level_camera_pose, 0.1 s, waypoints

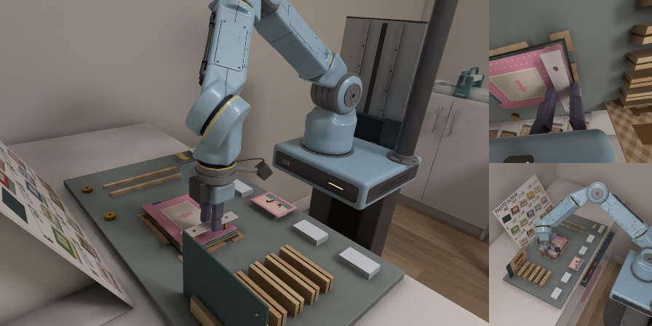R -31 341 494, 0 100 1, 66 1 -75, 21. Base. Camera 410, 3 41 91, 100 -6 0
R492585374500600501566501425021 B500500500

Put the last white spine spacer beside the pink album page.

R492586374500600500564500424011
